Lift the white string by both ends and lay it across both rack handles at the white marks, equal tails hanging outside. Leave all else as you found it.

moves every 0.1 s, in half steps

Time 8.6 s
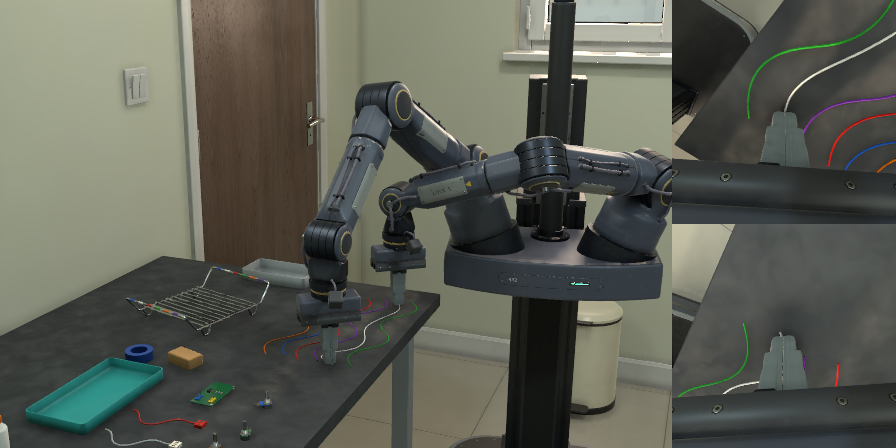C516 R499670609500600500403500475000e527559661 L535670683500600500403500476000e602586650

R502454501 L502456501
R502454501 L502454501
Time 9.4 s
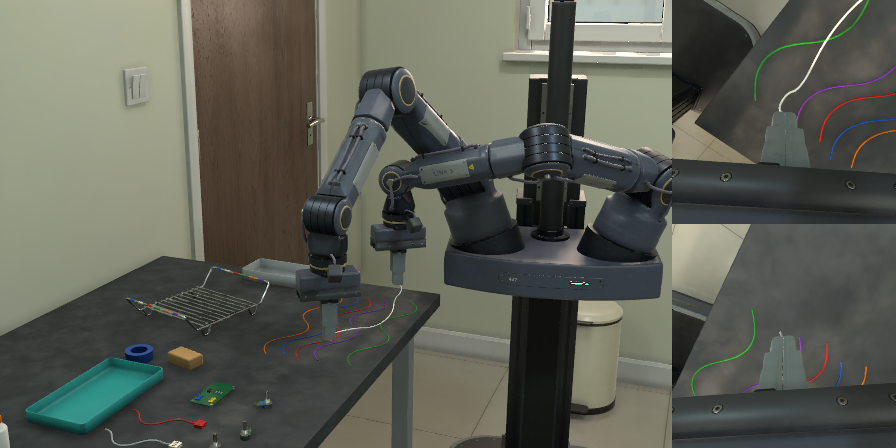C516 R498659609500600500403500475000e528553665 L535659683500600500403500476000e603580650

hold
hold
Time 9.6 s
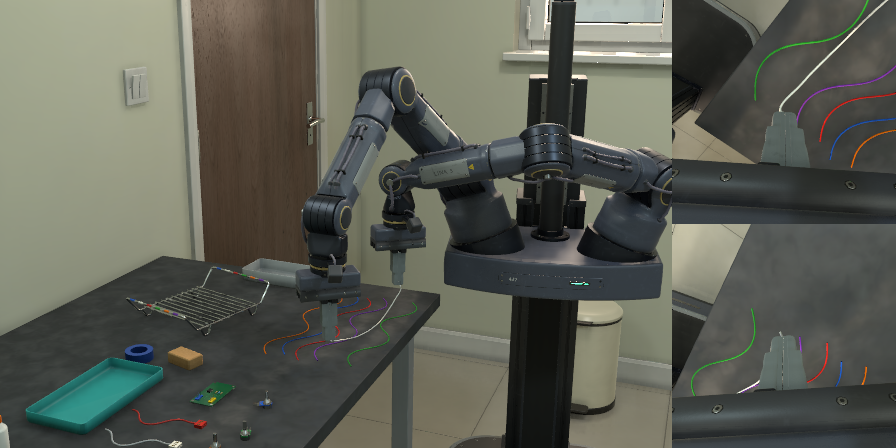C516 R498659609500600500403500475000e528553665 L535659683500600500403500476000e603580650

hold
L504498501
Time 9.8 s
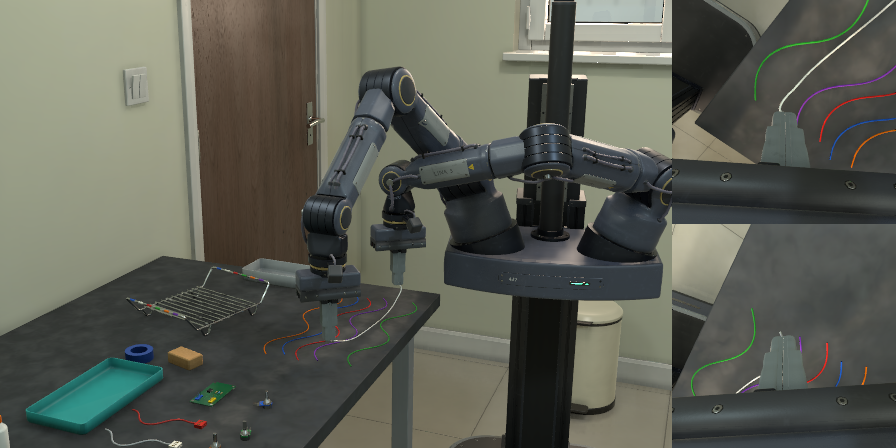C516 R498659609500600500403500475000e528553665 L535659683500600500403500476000e603580650

hold
hold
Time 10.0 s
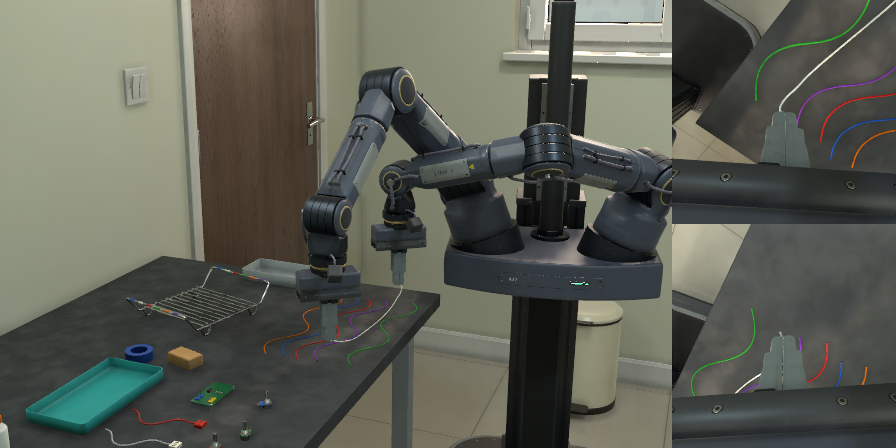C516 R498659609500600500403500475000e528553665 L535659683500600500403500476000e603580650

L503498503
hold
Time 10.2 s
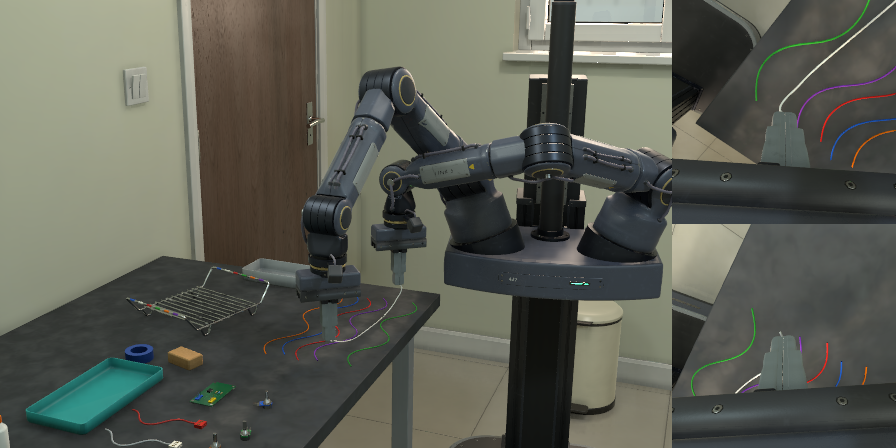C516 R498659609500600500403500475000e528553665 L535659683500600500403500476000e603580650

hold
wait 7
R503492500 L502494501502500501500
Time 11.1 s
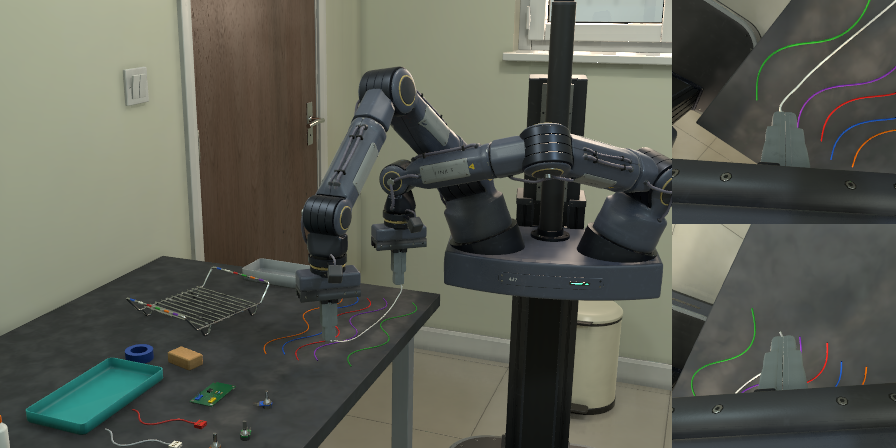C516 R498659609500600500403500475000e528553665 L535659683500600500403500476000e603580650

R503484500 L503486500503500503500
R501472498496500502500 L501472498506500502500
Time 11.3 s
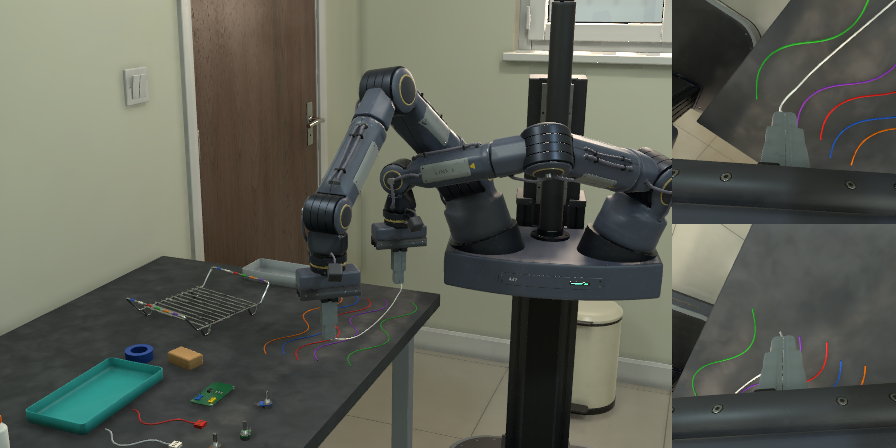C516 R498658609500600500403500475000e529553665 L535658683499600501403500476000e604579649

R500460497493500502500 L500462500509500502500
R492448491490500502500 L494456498510500503500e508500486
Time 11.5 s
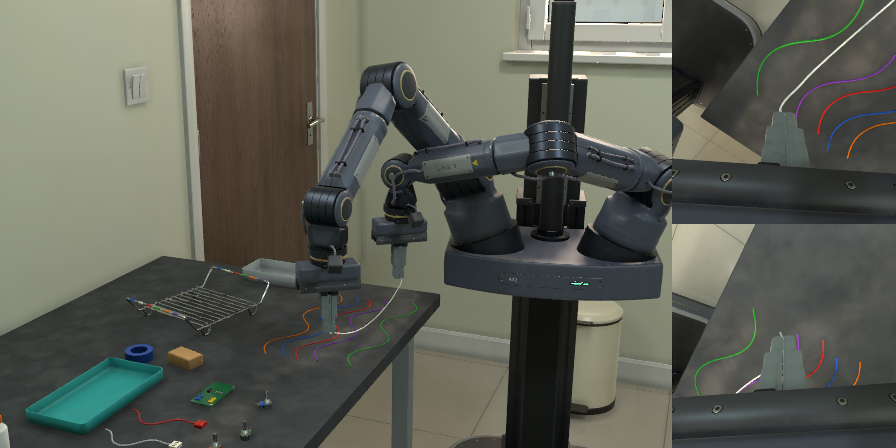C516 R498654608499600497403499475000e529551667 L535654683499600504403500476000e605578648

R484438485488502503500 L489456494510502503500
R472426477483506505500 L482458491508506506500
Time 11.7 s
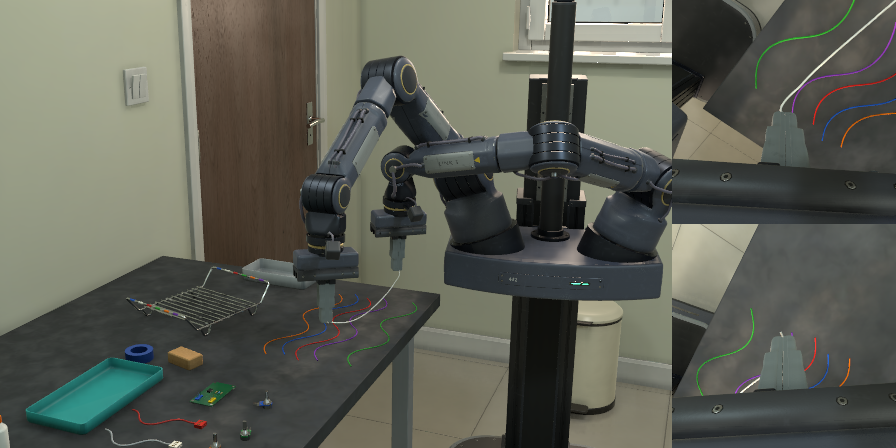C516 R496646606498600492403496476000e530547671 L533649682497600509403499477000e607578646

R463416476481508505500 L473462492504508511500
R455406479478512505500 L465470492500512516500
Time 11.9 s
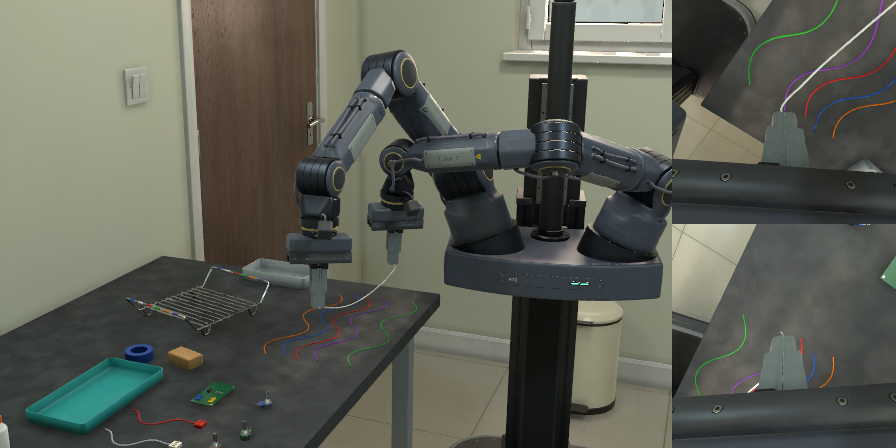C516 R492640604496599487402493479000e530546673 L531646681494599510402496479000e607577647

R451398484478514505500 L458478492495514519500
R457398496479516504500 L458484495488516524500
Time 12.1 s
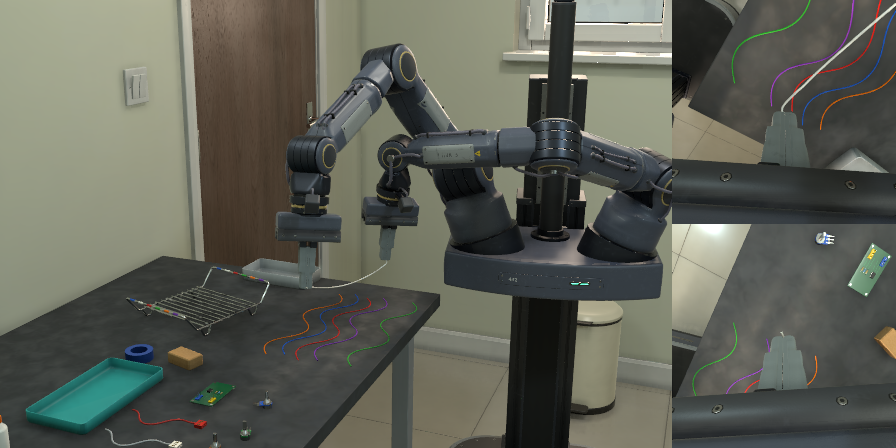C516 R487629602493597479402490485000e530543677 L526644680488599509402490485000e606577647

R463396508480516502500 L457488496483516530500
R468394521483518502500 L458492497481518531500
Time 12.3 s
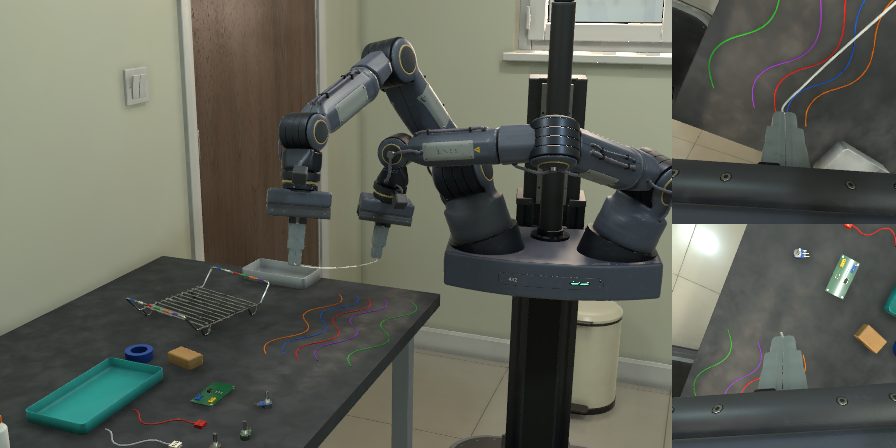C516 R483618603491596472401488491000e530540682 L521642679478598504403479491000e607575648

R475394528483518502500 L460496499479518529500e499496504
R478394537482520503500 L460496499477518525500
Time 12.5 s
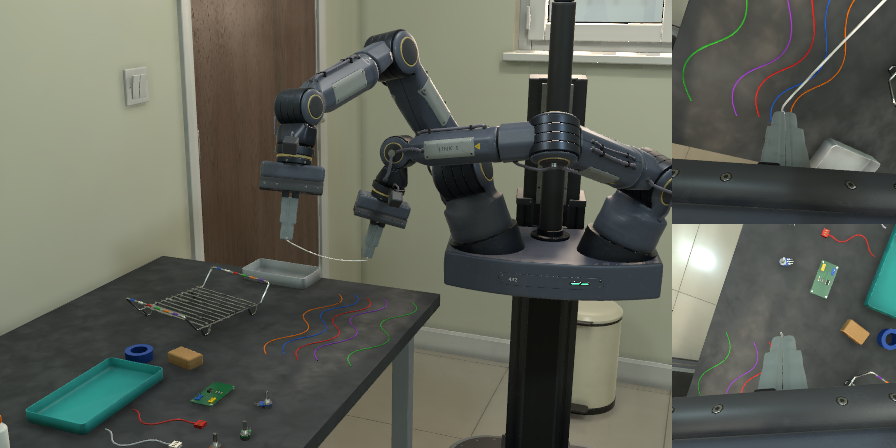C516 R479607605489594467401488499000e532536687 L517642679468595499405468500000e607574648

R483398543482520503500 L462498500475516521500
R487400551479520504500 L460498499474514520500
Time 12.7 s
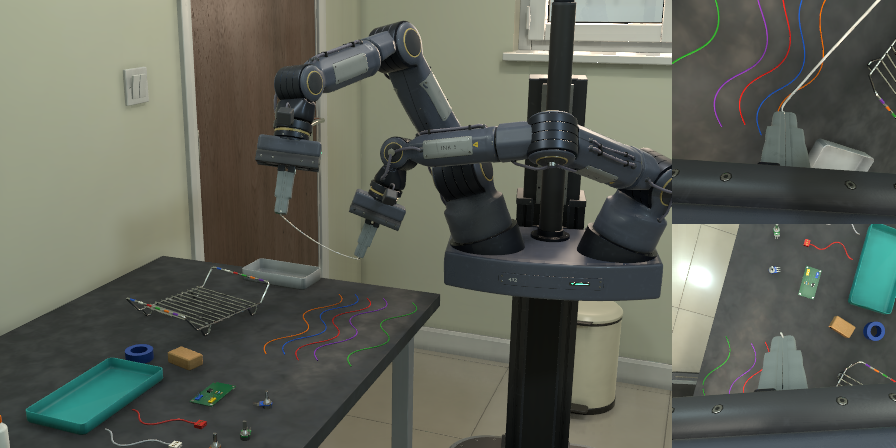C516 R477597610485591462401487507000e534533694 L513642678461592492408462509000e606574651

R491406559480522502500 L460500499472512522500
R495408567480522502500 L460500499470512525500
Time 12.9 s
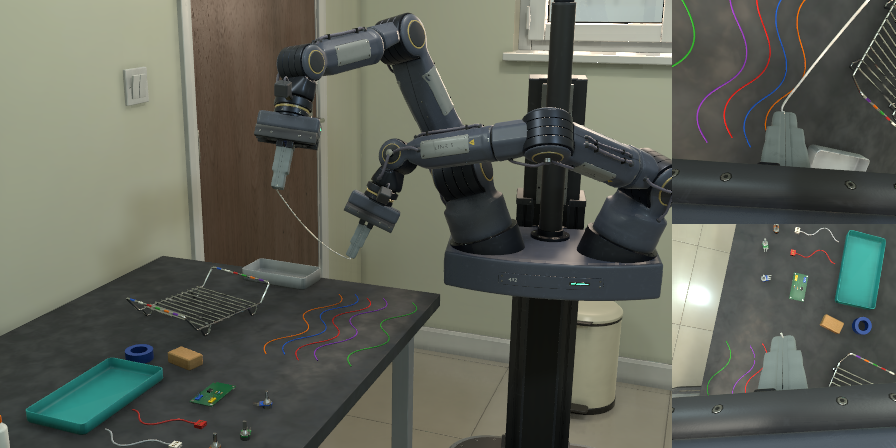C516 R476587616481588456402487516000e537529702 L508642678454588485412456517000e604573654

R499414571482522503500 L460502501470510525500
R502418581479522504500 L460502499470508525500e482502532
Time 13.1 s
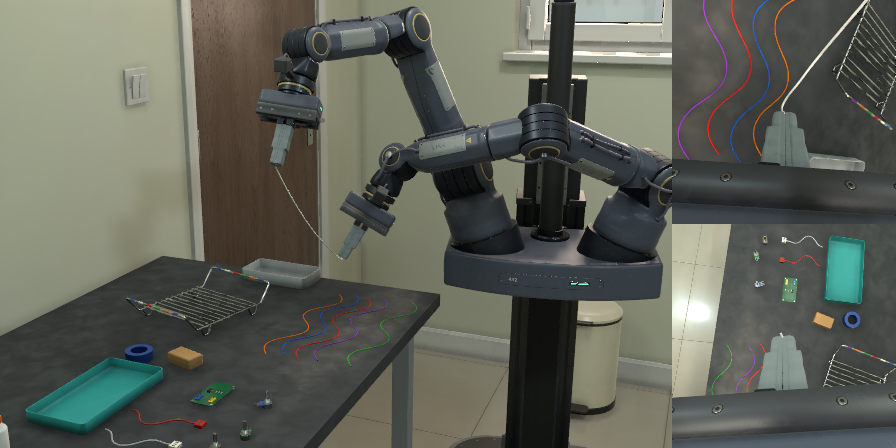C516 R475578623476584452404487525000e541527711 L504642678446581478416451525000e603572657

R505424586478522502500 L460502499474510523500
R509434592478522502500 L462502500478512521500
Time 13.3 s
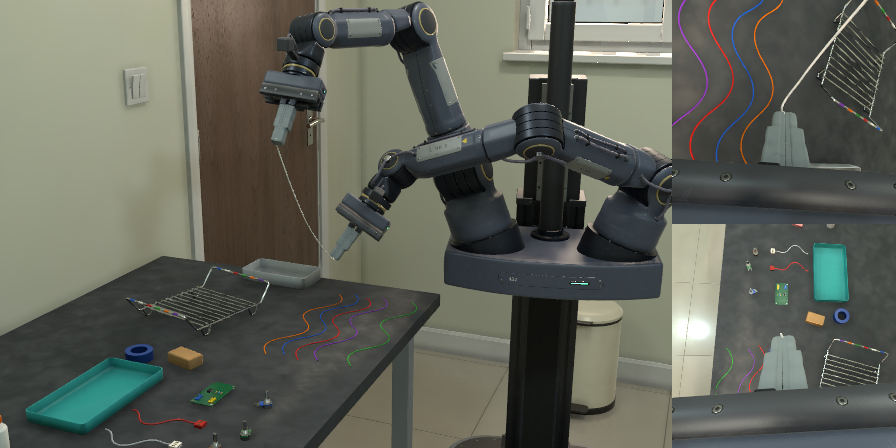C516 R476570632471580447406488533000e545525721 L499643678439574473421448533000e601573660

R509442594476522504500 L460504501482512519500
R510450596475520506500 L460502501486512517500
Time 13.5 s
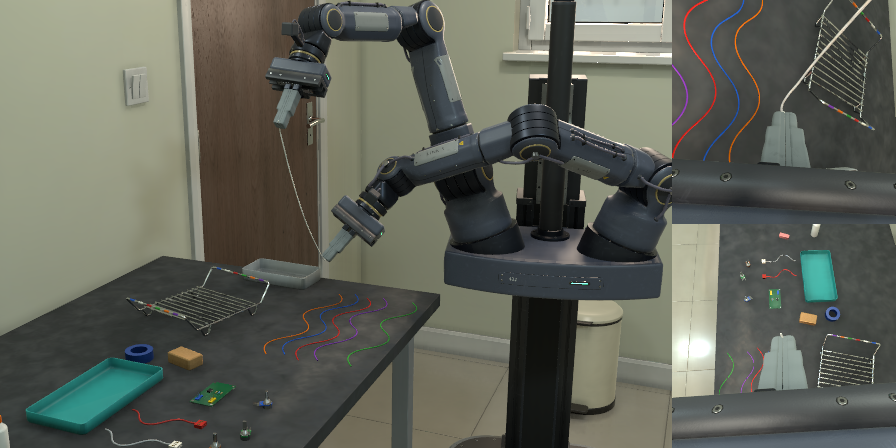C516 R476564641466575443410490542000e550525732 L495643678433568471427445540000e599574662

R512462594477520507500 L460502501489510514500
R511472588478518505500 L464504500490508512500
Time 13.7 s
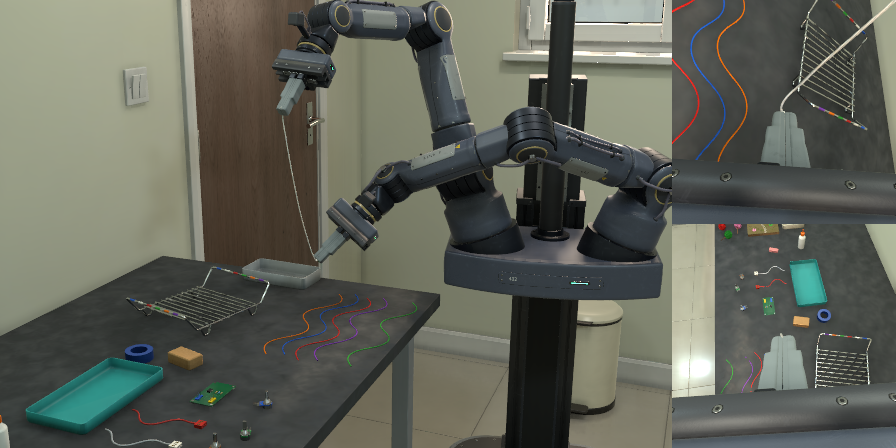C516 R477560651460568439413492549000e556526742 L490644678429563470431443545000e598576664

R510480580482516503500 L468504502492508509500
R507488567485514503500 L473504502495506506500
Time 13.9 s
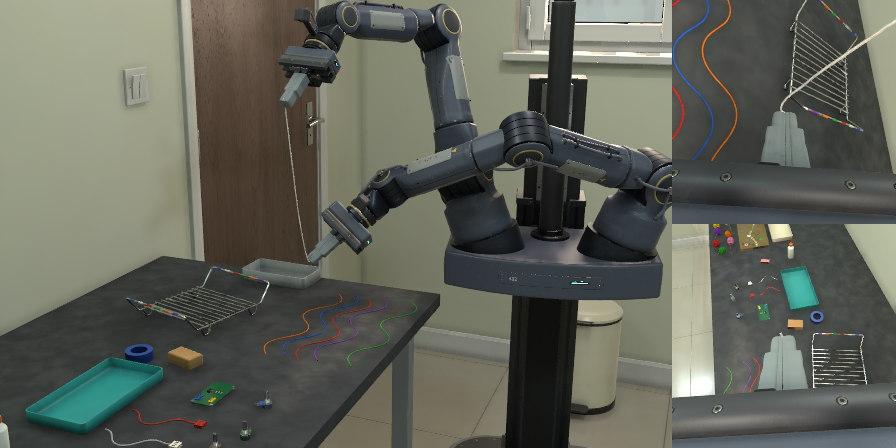C516 R478558660455563437416495554000e562528749 L487645678426560471434442549000e596578666

R505494558488512503500 L476504501
R505498548489510501500 L482506501497502503500
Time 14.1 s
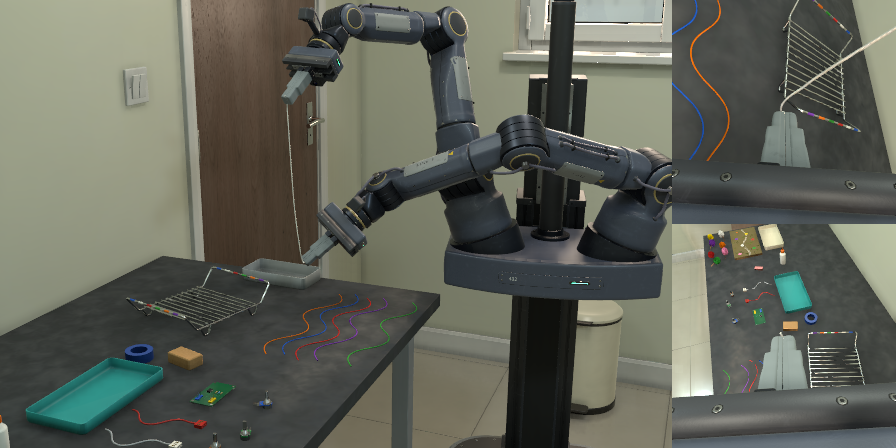C516 R478557666452560436419497558000e566530754 L484645678425559471436442550000e595580667

R507502536492508501500 L486504502
R507502523494506501500 L492504501
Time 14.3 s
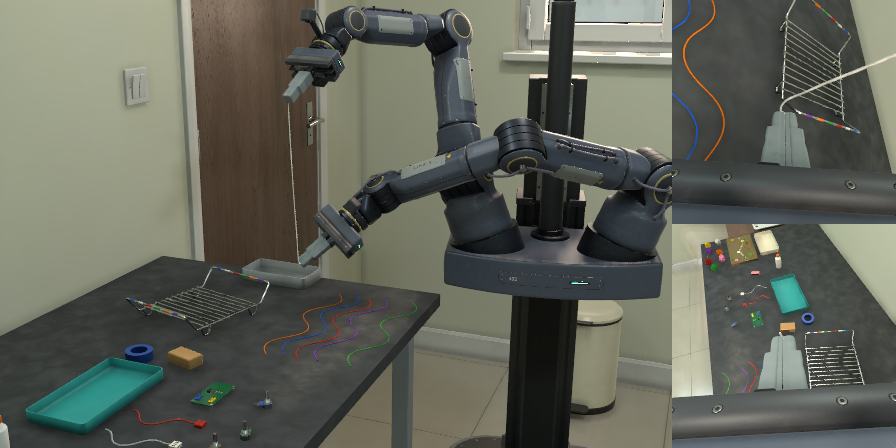C516 R478557670450557435421499561000e569531757 L482646678424558471436442551000e594582668

R504502514
R502500507499500502500 L502500501502500501500
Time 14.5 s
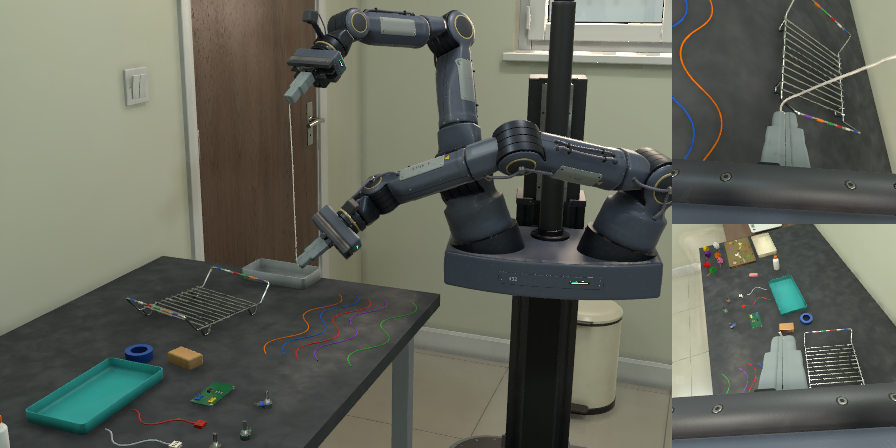C516 R479558671449557435421499562000e570532758 L482646678424558471436442551000e594582669

hold
hold
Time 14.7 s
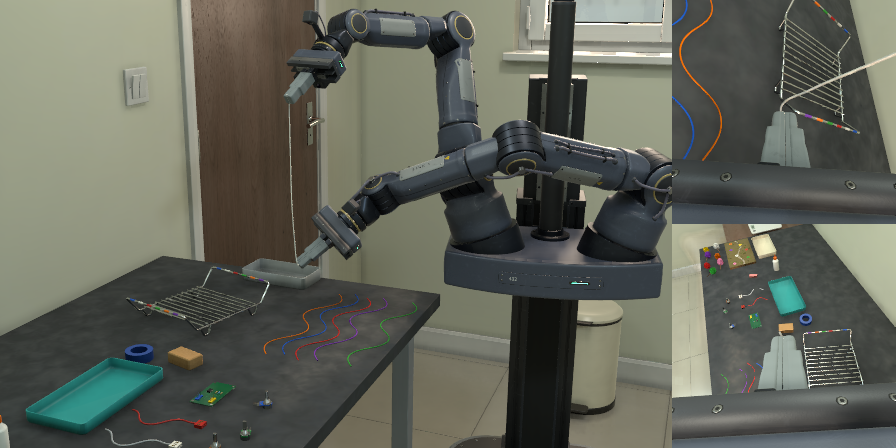C516 R479558672448556435421499562000e570532759 L482646678424558471437441550000e594582668

hold
hold
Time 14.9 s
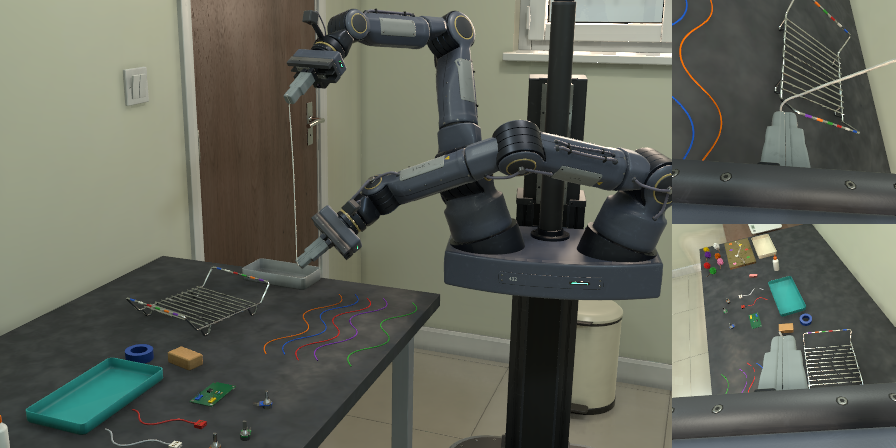C516 R479558672448556435421499562000e570532759 L482646678424558471437441550000e594582668

hold
hold
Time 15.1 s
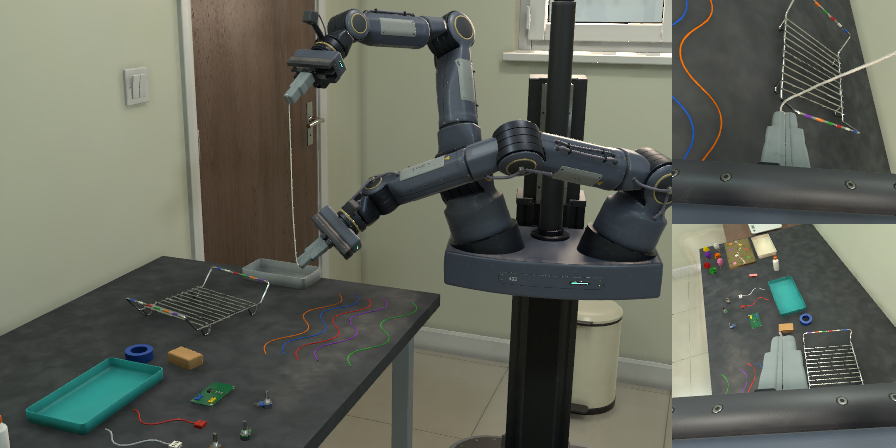C516 R479558672449556435421499562000e570532759 L482646678424558471437441551000e594582668

hold
hold
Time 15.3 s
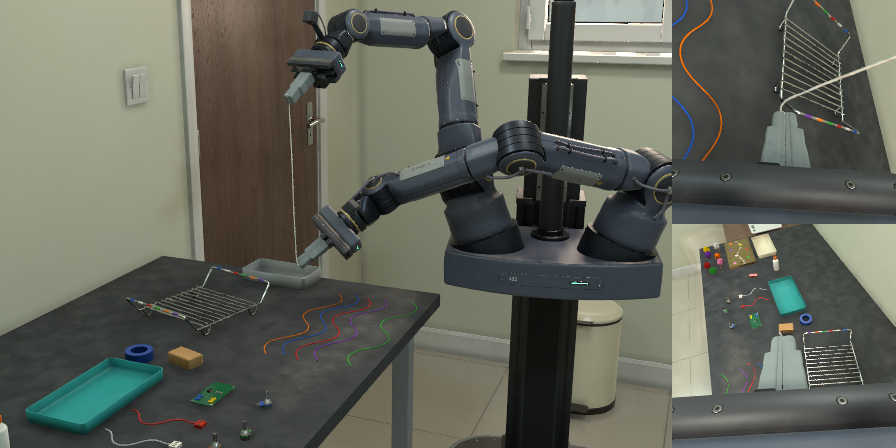C516 R479558672449556435421499562000e570532759 L482646678424558471437441551000e594582668

hold
L503498500500500500518
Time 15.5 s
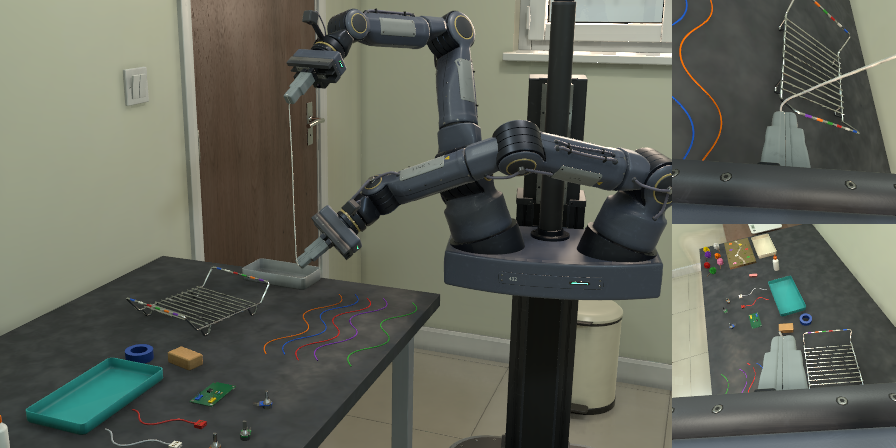C516 R479558672449556435421499562000e570532759 L482646678424558471437441551000e594582668

hold
hold
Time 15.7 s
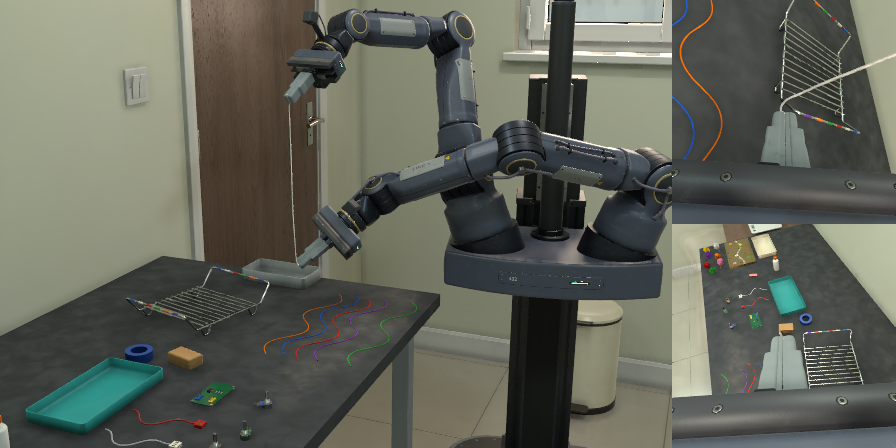C516 R479558672449556435421499562000e570532759 L482646678424558471437442551000e594582668

hold
hold
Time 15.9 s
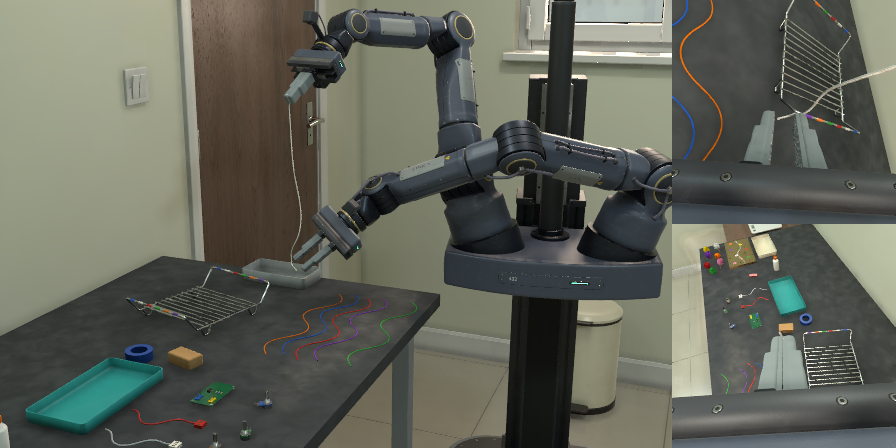C516 R479558672449556435421499562000e570532759 L482646678424558471437442550018e594582668

hold
L503498500
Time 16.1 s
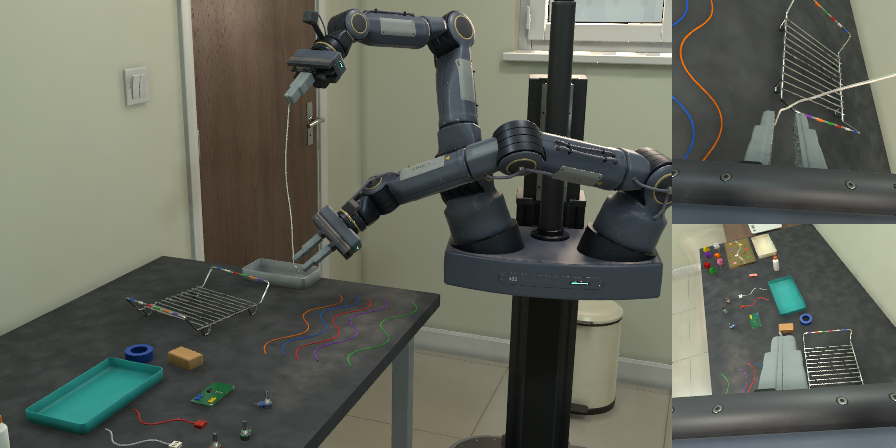C516 R479558672449556435421499562000e570532759 L482646678424558471437442550018e594582668

R498498506 L510496498
R492498514 L519494492
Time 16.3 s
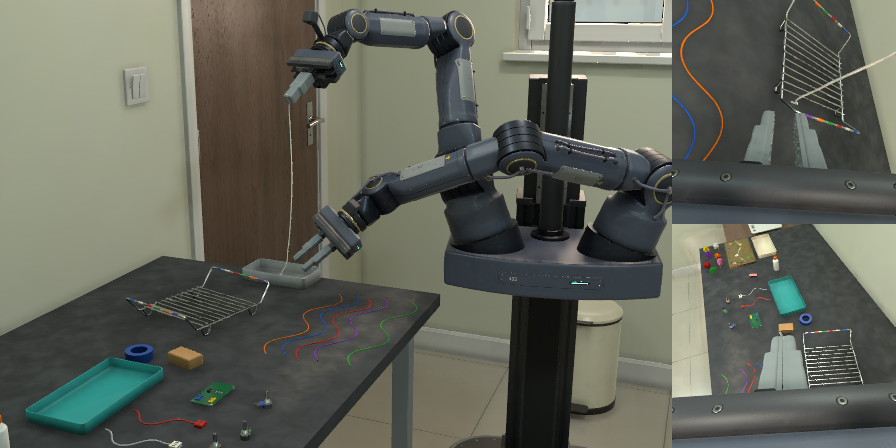C516 R478558672449556435421499562000e570532759 L482646678424558471437442550018e594582668

R487498520 L536490488
R482498526 L551488482500502500509
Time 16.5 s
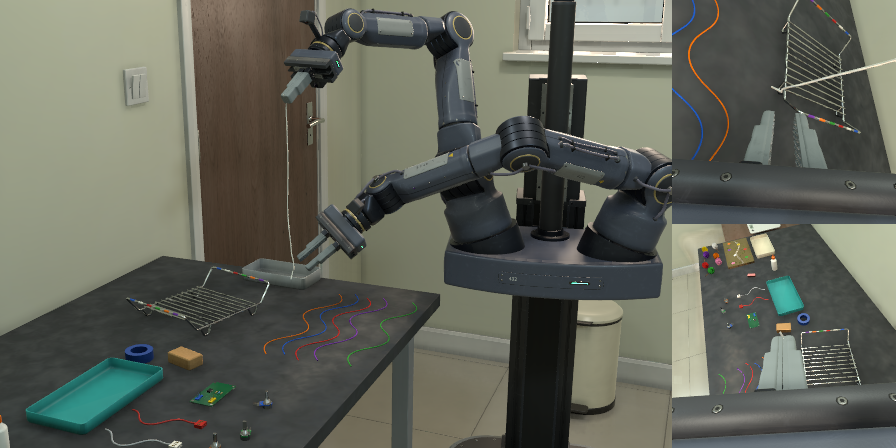C516 R477558674449556435421499562000e569533759 L485646677424558471437441551018e596579666

R475498534 L564484475497510500500e541458443
R467498541 L574482472496520499534e552454432
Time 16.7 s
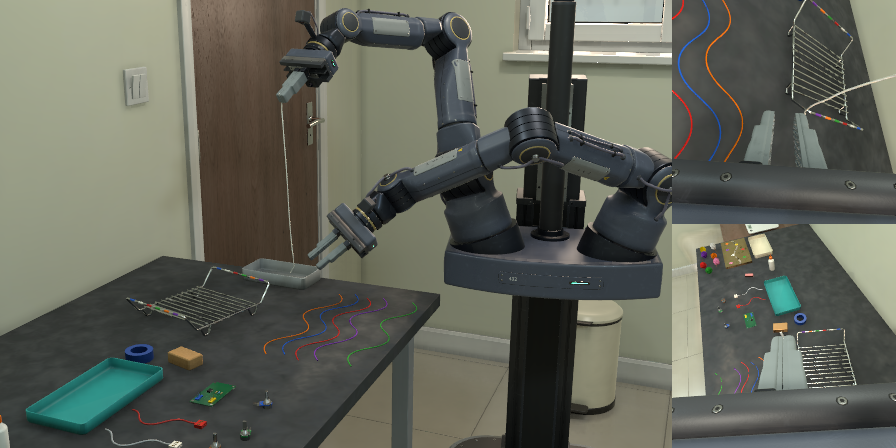C516 R474558677449556435421499562000e568533760 L492644674423558473438442553018e600574660

R462498547 L578482473496528499500
R457500553 L580482474493536499540
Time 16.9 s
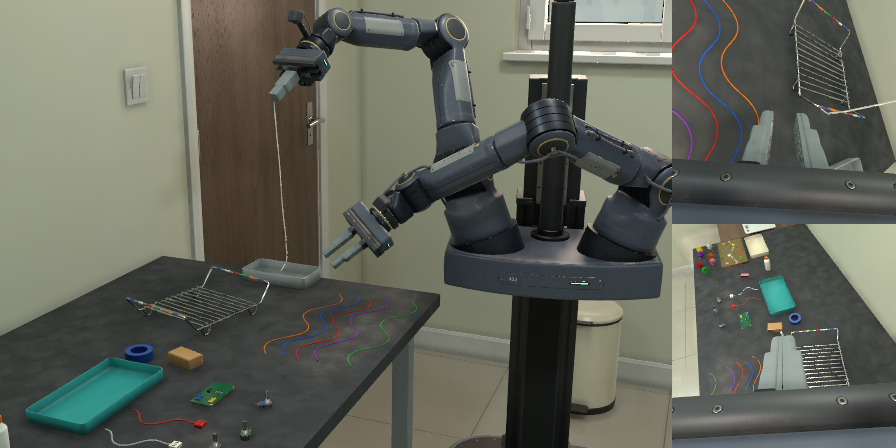C516 R469558682449556435421499561000e566534761 L500642671421557480444443560028e607569652

R452504559500502500500 L578484476491542498540
R449512564 L580482477491544498540
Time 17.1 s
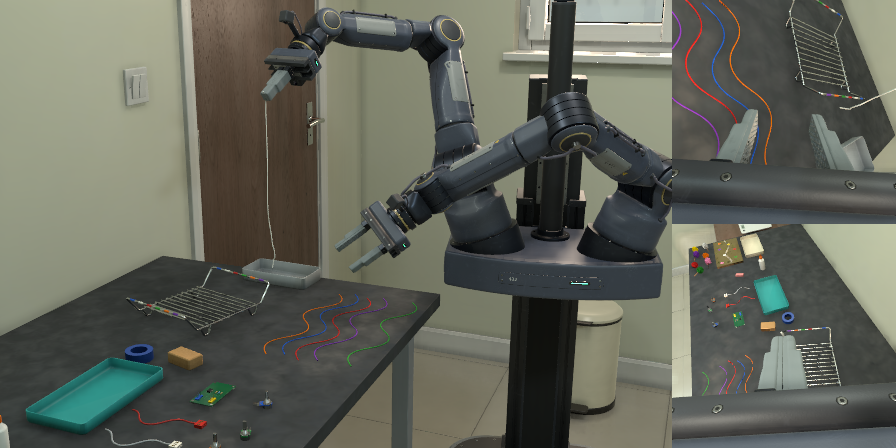C516 R464558688449556435421499562000e564535762 L508640669419557490453445569056e615565645

R450524562 L580482477493542499540
R455532553 L576482479493538499539
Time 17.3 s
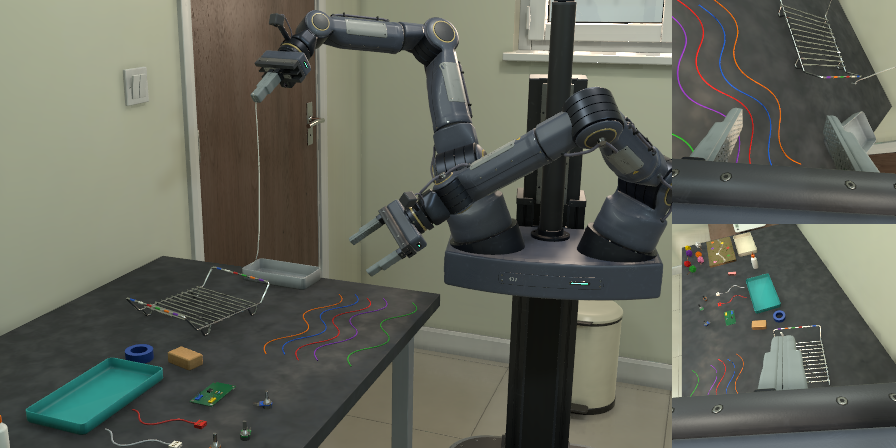C516 R459561695448556435421499562000e561537764 L516639666418557500464447577085e624563638

R457534545 L569484478496530499500
R457530535 L561486482496522499500
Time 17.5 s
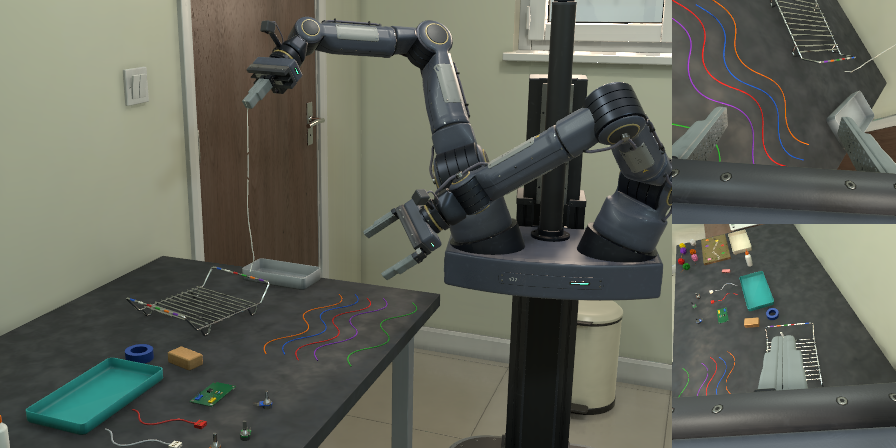C516 R454565699449556435421499562000e557538765 L523637664419557508473449582110e631560634

R459520519 L548490485498512499500
R461512507 L537492486498506499500
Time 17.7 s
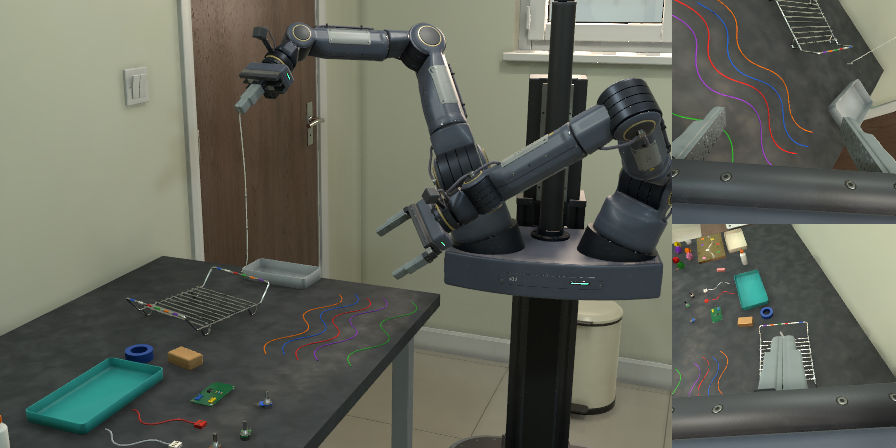C516 R449567702449556435421499562000e553540765 L528636662419558512477450583110e637558632

R466504498 L525494492500504500500
R471500492 L517496495
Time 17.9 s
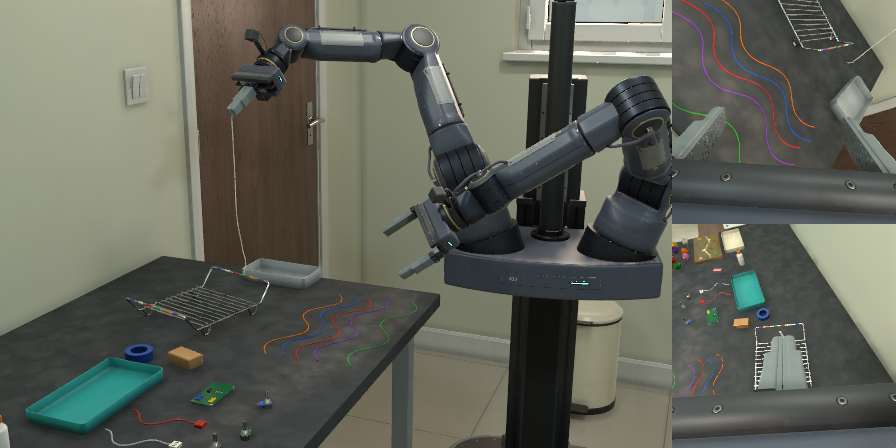C516 R445568701448556435421499562000e550540764 L531635661420558513478450584110e639557631

R477498484
R481498479
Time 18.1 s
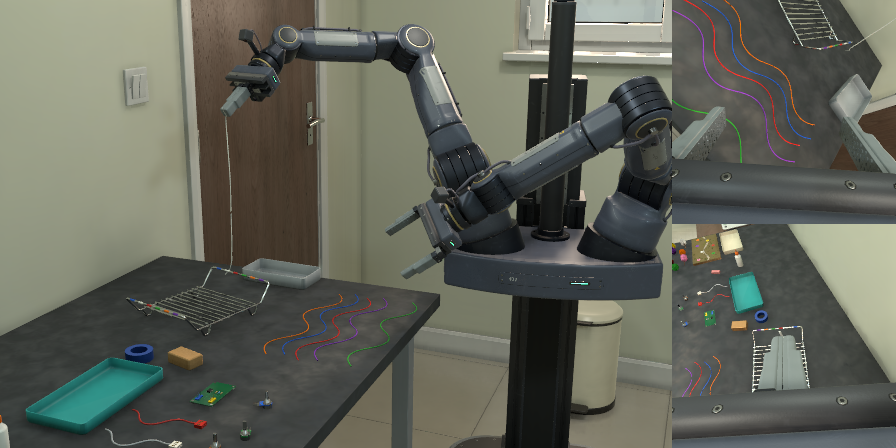C516 R442568699448556435421499562000e546540762 L532635661420558513478450584110e640557631

R483498476
R486502479
